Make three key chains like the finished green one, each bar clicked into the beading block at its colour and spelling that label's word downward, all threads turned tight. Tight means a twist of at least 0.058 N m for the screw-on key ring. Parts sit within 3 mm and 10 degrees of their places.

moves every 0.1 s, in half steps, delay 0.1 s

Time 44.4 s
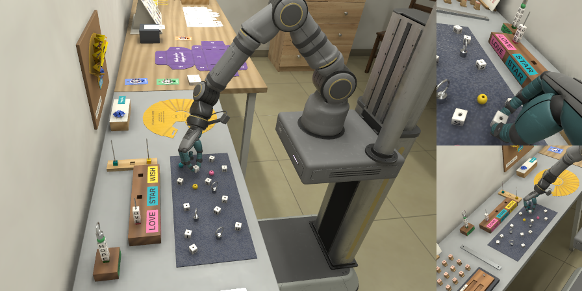C537 R489654425523594474425500434004t513526605i514548606m506537557e547552463

R423440390500540500500
R422444386500542500500
R419444384498544500500m500500498
R419444382498544500500
R419444382499544502500
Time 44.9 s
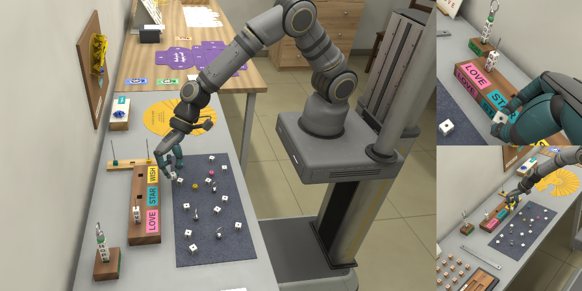C537 R474643404516594470410501456004t513526605i513548606m506537554e549552452

R422446386500542502500
R428448392500540502500
R441456412500532502500
R456466433499524502500
R473478459499516502500
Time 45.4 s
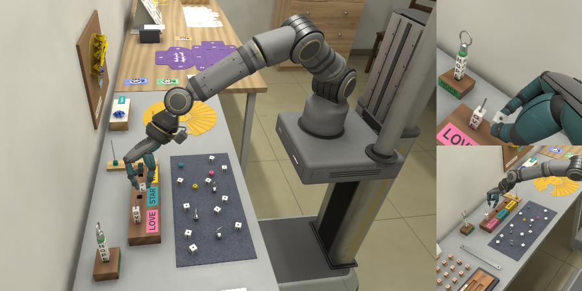C537 R460634384508594467402501480004t513526605i513548606m506537553e550560434

hold
Rt502511497m500501499
hold
hold
hold
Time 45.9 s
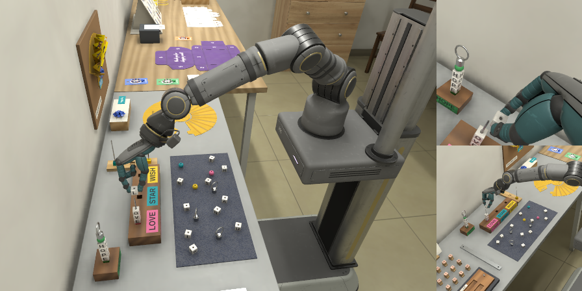C537 R458632380505594466401500485005t513526605i513548606m506538553e551564429

R500502490502498500500
R499504482
R499510482
R500514490
R499520496
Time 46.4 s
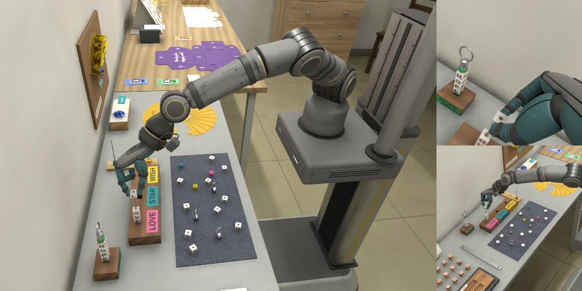C537 R458633378506594467401500484005t514526605i513548606m506538553e550566428

R500524500
R500530502
R500538502
R500538502
R500534502
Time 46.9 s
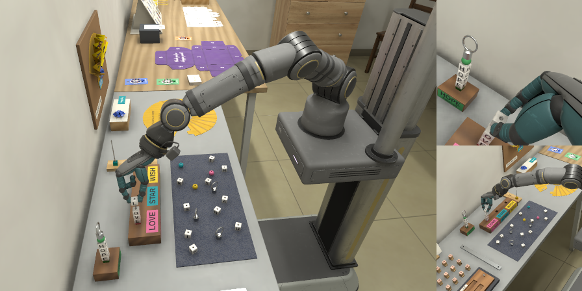C537 R458638377506594467401500484005t514526605i513548606m506538553e549568427

R499522502
hold
hold
hold
hold
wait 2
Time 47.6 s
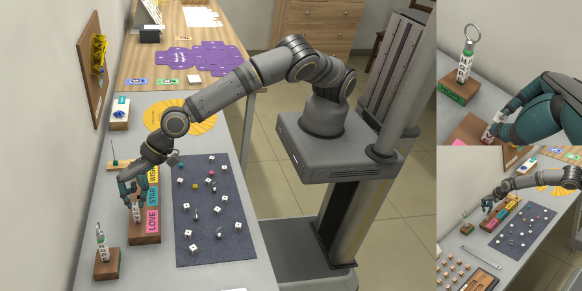C537 R458642377506594467401500484005t514526605i513548606m506538553e548570427

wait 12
R500500502t500509497i501492497
R500502502t500503499i500497499
Rt500499500i500501500
Rt500499500i500501500
Rt500498500i500502500
Rt500498500i500502500
Rt500494500i499507500m500500501
R499498504t500490500i500512500m500500502
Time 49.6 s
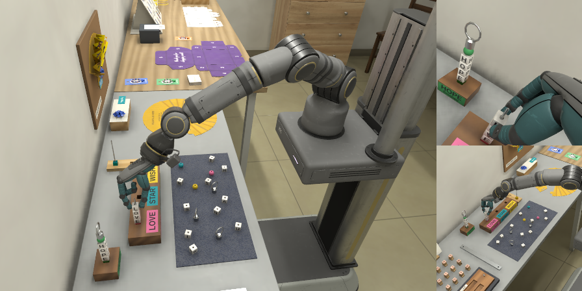C537 R458642377506594467401500484009t513523605i513551606m506538553e548570427

R500490525i500512500m500499506
R506486550t500495500m500499504
R527492574502500501500m500499506e516444537
R553504590504500501500m499500505e524428548
R574518597509500502500
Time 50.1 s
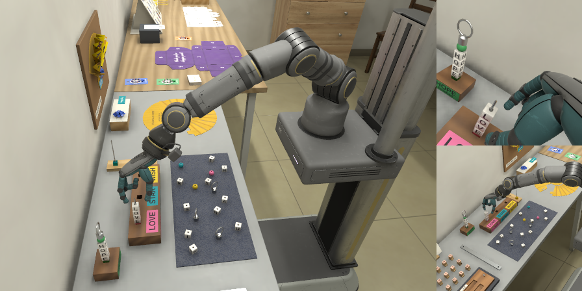C537 R459641383505594467401500484024t513514605i513564606m506537558e548565430

R587526602511500501500
R592532605511500501500m500500501
R597534606510500500500
R597534606512500499500
R597532606512500499500
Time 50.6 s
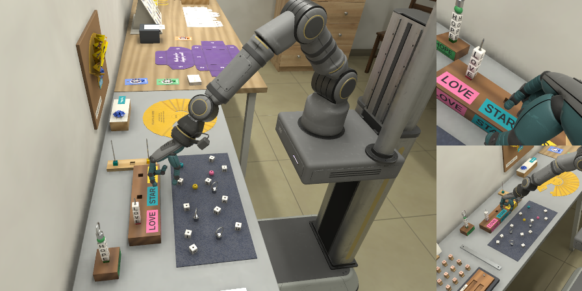C537 R474646402504596472401499485024t513514605i513564606m505537562e552551446

R596530604513498501500t499501500
R596528602511498501500
R590526595509498502500
R584526588509500502500
R568522572
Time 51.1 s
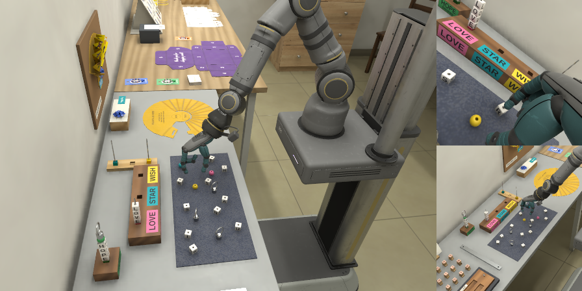C537 R492653422503598479401500485023t513514605i513564606m505537562e554546469

R551518555504500501500
R531510533
R515506519
hold
hold
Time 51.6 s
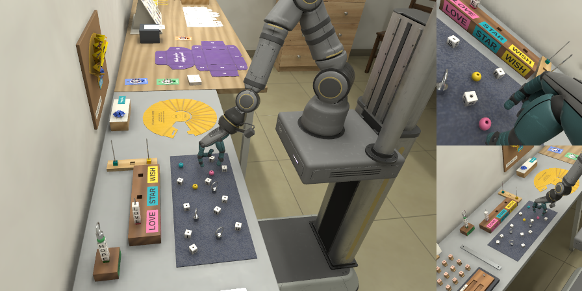C537 R502656432502598482401499485023t512515605i513564606m505537562e558545477

hold
hold
R500514494t500506500i499493500
R501526487
R500534484i500493500
R500532484t500505500i500492500
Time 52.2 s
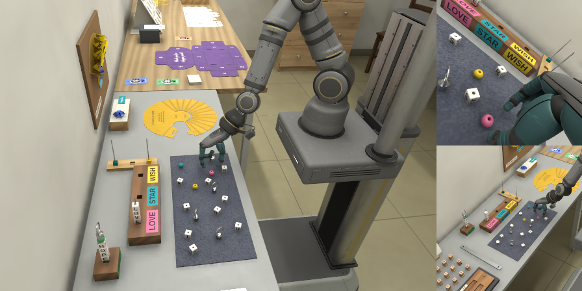C537 R502658432502598482401500485017t512518605i512560606m505537562e556546477

R500524490t500505500i501492500
Rt500505500i501492500
Rt500505499i501492499
Rt500505499i501492499
Rt500503499i500495498
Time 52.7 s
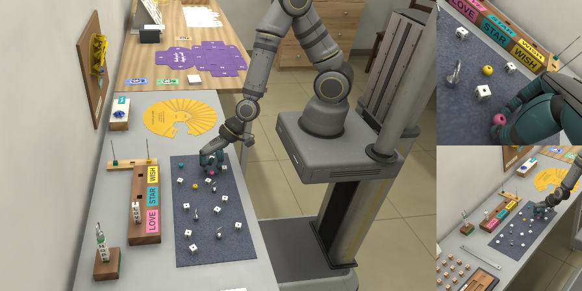C537 R503662430502598482401500485007t513524605i513550606m505537562e551549477

R500500500t501504499i501495498m500500498
hold
Rm500500497
hold
hold
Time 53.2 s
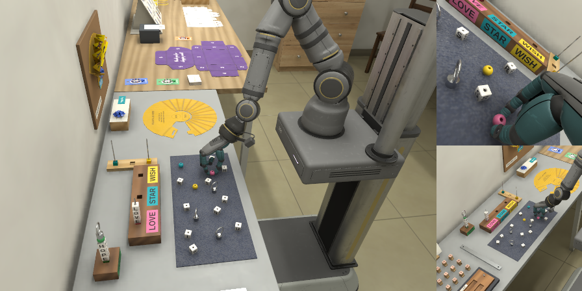C537 R503662430502598482401500485006t513524605i514548606m505537560e551549477

hold
R500494500
R497472495
R489446488
R466434463502500500500
R441436438
R426444418
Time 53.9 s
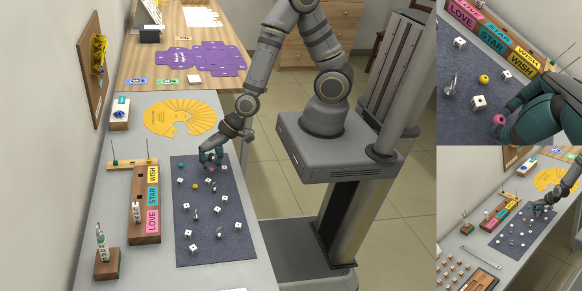C537 R501656428502598483401500485006t513524605i514548606m505537559e556545474

R419450409
R424454412e499508414
R430458417e486516446
R435462423
R436464425498500500500
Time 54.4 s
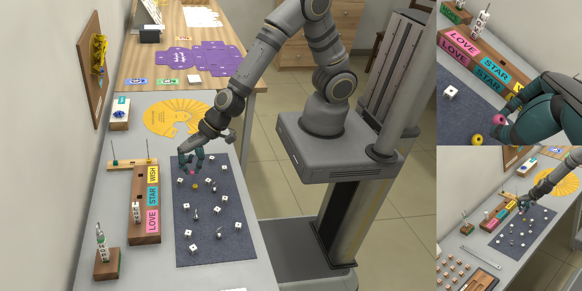C537 R487647413503599484401500485006t513524605i514548606m505537559e557545457

R428460417
R419456409
R412454403
R412454403
R415456406
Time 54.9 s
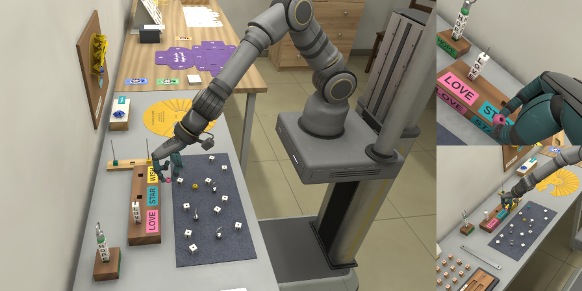C537 R473640396502599484401500485006t513524605i514548606m505537559e546553456

R426462420
R443470438
R461478460
R478486479
R489492490
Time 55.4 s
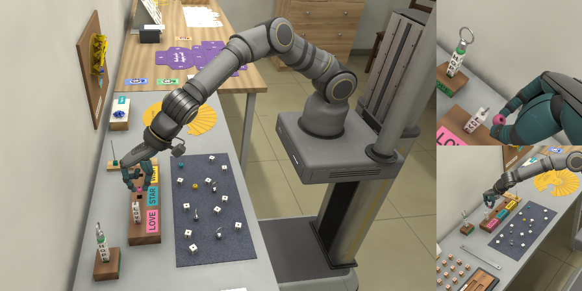C537 R459633381503599483401501485006t513524605i514548606m505537559e537567449

hold
Ri500497499m500500499
hold
hold
R498500490498500492500
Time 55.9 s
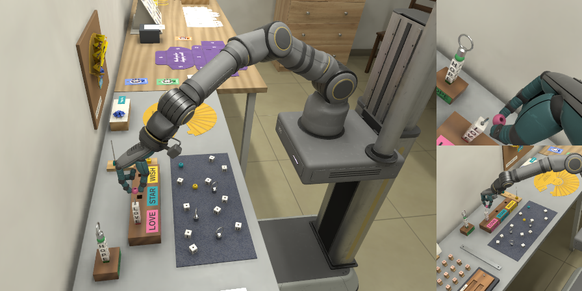C537 R458632380503599483401500485006t513524605i514548606m505537559e536568448

R495502481498500484500
R496508483
R497514488
R500520498
R500524500
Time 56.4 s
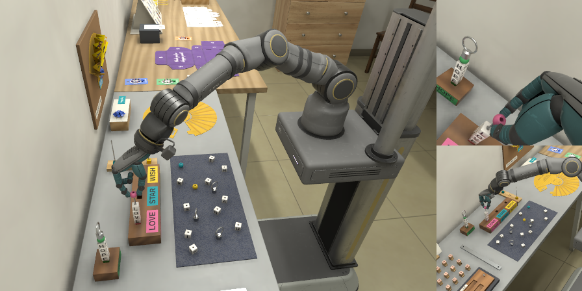C537 R457633377509598482401506485006t513524605i513548606m505537558e535573446

R500526502
R500526502
R500518502
R500510502
hold
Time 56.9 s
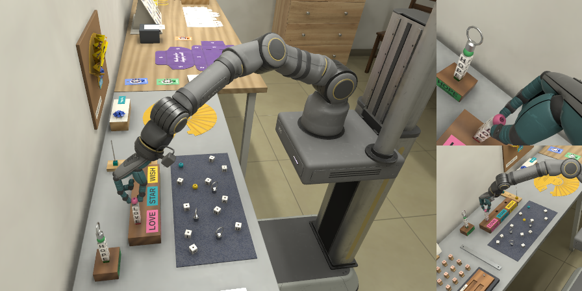C537 R458638377509598482401507485006t513524605i513548606m505537558e534575446

hold
hold
R500500502t501503499i500497499
R499502502t500501500i500499500
Rt500499500i500501500
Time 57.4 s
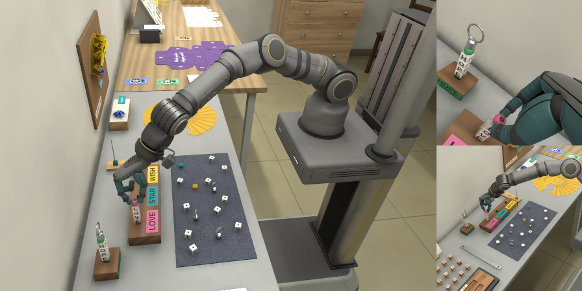C537 R458639377509598482401507485006t513524604i513548606m505537558e534575446

Rt500499500
Rt500498500i500502500
R500500502500500498500t500498500i500503500
Rt500494500i499508500m500500501
R501496504t500490500i499514500m500500502
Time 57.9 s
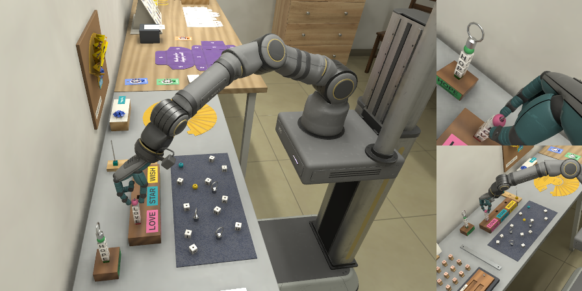C537 R458639377510598482401507485010t513521605i513551606m505537558e534575446

R505488521498498500500t500490500i499514500
R516478539498494500500t500494500m500500502
R543474539493484498500t500498500m500500502e517438558
R573476527491472496500m500500502
R596480513488462495500
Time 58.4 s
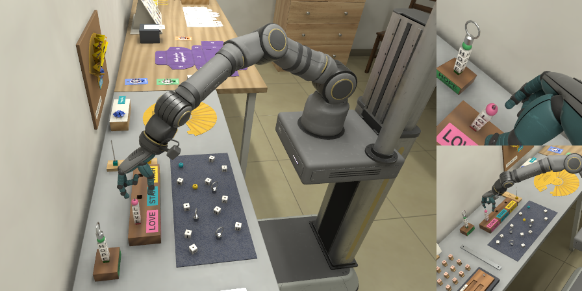C537 R461636381511598481402507480027t512512605i512566606m505537561e534571451

R607484506486456493500
R610484501486454493500
R611484499486454493500
R613488496486452493500
R608496495484452494500e495512578
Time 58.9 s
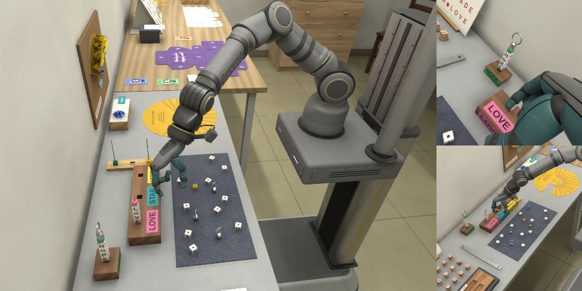C537 R481633382521595477412508453027t513512605i512566606m505537562e539561465

R589522494484452494500e473550575
R564550492484452494500e453590566
R531578490484454494500e437636553
R505592488484454494500e437664538
R504590484486458493500e450666521
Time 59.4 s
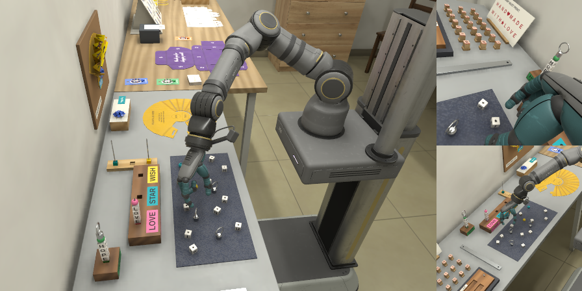C537 R496641381532592477431505427027t513512605i512566606m505537562e534570478

R517582477486460493500e466682511
R531566474488464495500
R537546474491470496500e505698495
R529528482493480498500e518672489
R516516492e517618487
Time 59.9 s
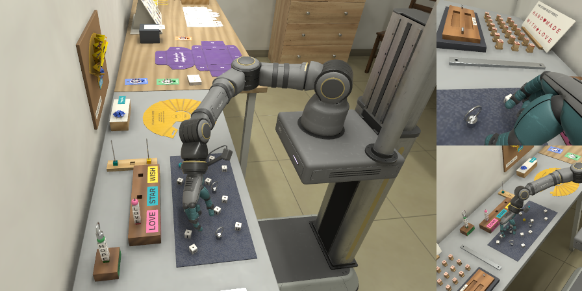C537 R501654376541589479453501412027t513512605i512566606m505537562e527604480

Re513560493
hold
hold
hold
hold
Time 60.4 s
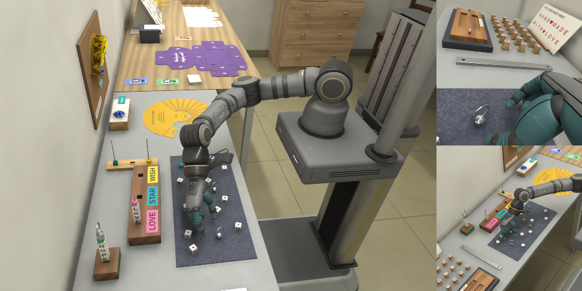C537 R502656375542588479455500411027t513512605i512566606m505537562e529619479

R500498502
Re500508500
Re500514500
R500498500e498520500
R500496500e496522501
Re494524501
Re494526500
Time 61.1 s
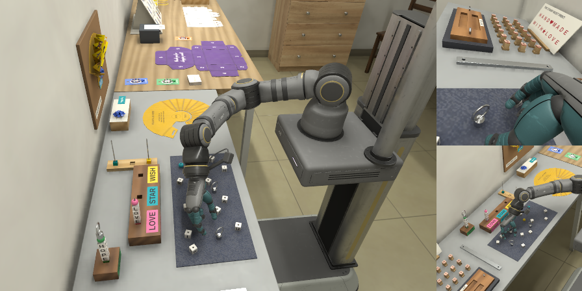C537 R502656375542588479455500411027t513512605i512566606m505537562e529622479

Re494528500
Re494530500
Re494528500
Re496526499
R500500500e498524499
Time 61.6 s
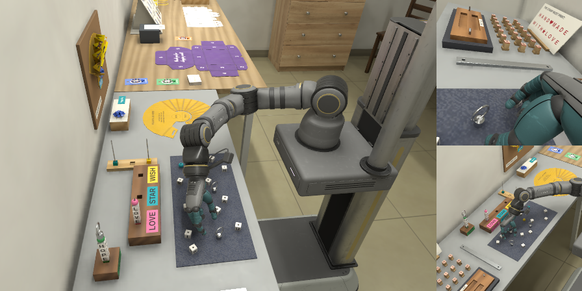C537 R502656375542588479454500411027t513512605i512566606m505537562e527627479

Re498520499
hold
hold
hold
hold
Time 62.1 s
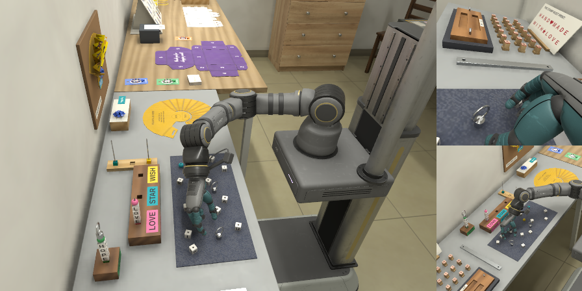C537 R502656375542588479455500411027t513512605i512566606m505537562e527630478

R502502500500498500500t500501500i500498500
R511512493500490500500t500506500i500494500
R521524486500482500500e503532479
R529530484t500505500i500494500e503536481
R532530486t500505500i500493500e503526489
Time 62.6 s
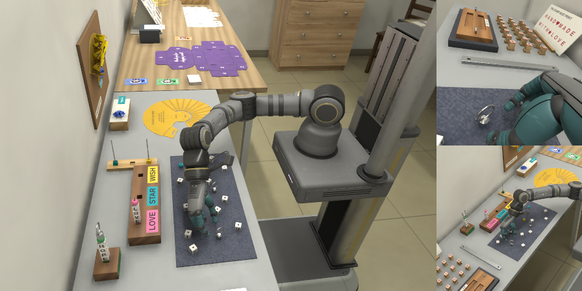C537 R504658374543588481459500409020t513517605i512561606m505537562e527632477

R524524490500494500500t500505500i500493500e502506500
R517516494t500505500i500493500e499492502
R510510498t500505500i501493500
Rt500505500i501493500
Rt500505500i501493500
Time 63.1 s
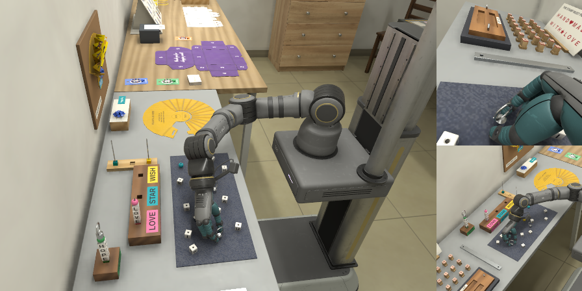C537 R508662372544588483463500407009t513523605i513552606m505537562e527634476

Rt500506500i501493500
Rt500503499i500496499
Rt500506498i501494497m500500498
Rm500500497
Ri501495498
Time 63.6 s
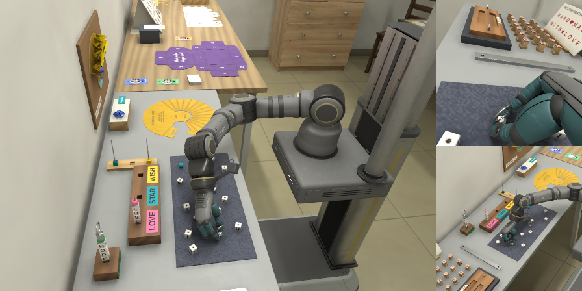C537 R508662372544588483463500407004t513525605i513547606m505537561e527634476

Rm500500497
hold
hold
R498494500
R494470501500502500500
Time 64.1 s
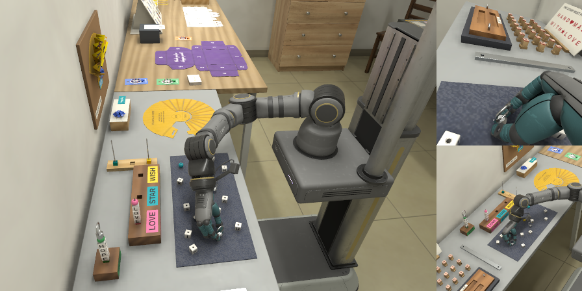C537 R508662372544588483463500407004t512526605i513548606m505537558e527634476

R486444503500504500500
R457426509500514500500t501505499m500500499
R425422515498526500500
R398424520500536500500
R384426521498542500500
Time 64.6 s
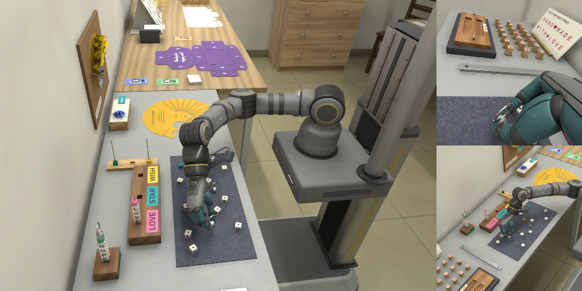C537 R501651373542588479455500411004t513526605i514548606m505537557e526629476

R380430522500544500500
R378430522500544500500
R378432522500544500500
R378436522498544500500
R380446522498542500500
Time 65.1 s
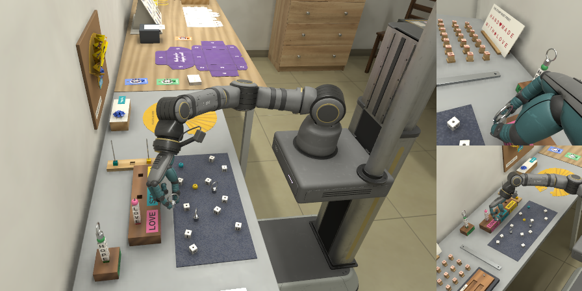C537 R477638377535588468432501427004t513526605i514548606m505537557e525619472

R386460522500540500500
R405476518500532502500
R427488514500524502500
R455496509500516502500
hold
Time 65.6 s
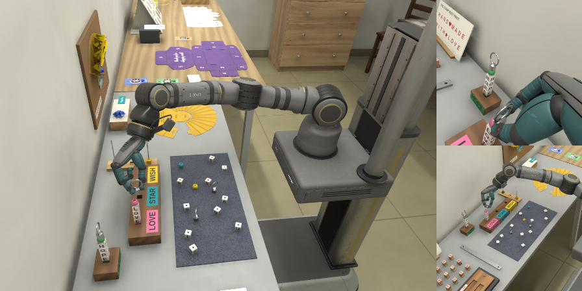C537 R458632380527588461417500444004t513526605i514548606m505537557e526612462

hold
hold
hold
hold
R507502488503500497500
R512506474505500495500
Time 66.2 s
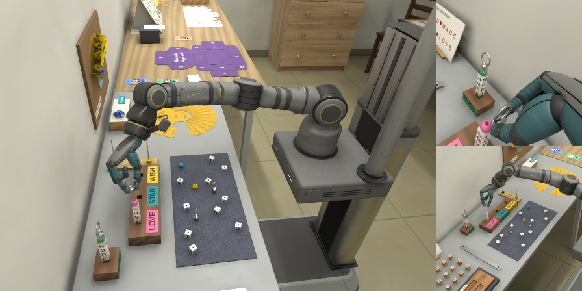C537 R456632380525588460416500446004t513526605i514548606m505537557e526611460

R512510474505500495500
R508514483
R503516495
R500516500502502500500
R500512502502516500500
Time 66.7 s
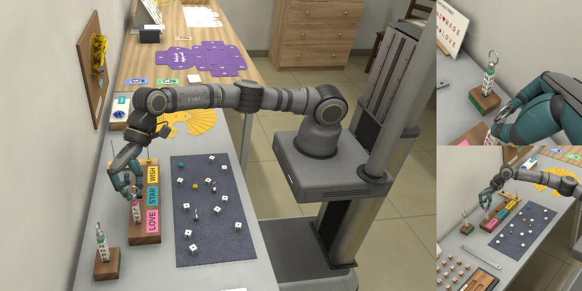C537 R457634377528589463416504446004t513526605i514548606m505537557e526611456

R501506504500530500500
R503502505500542500500
R503502505498546500500e497492546
R503502503498536500500
hold
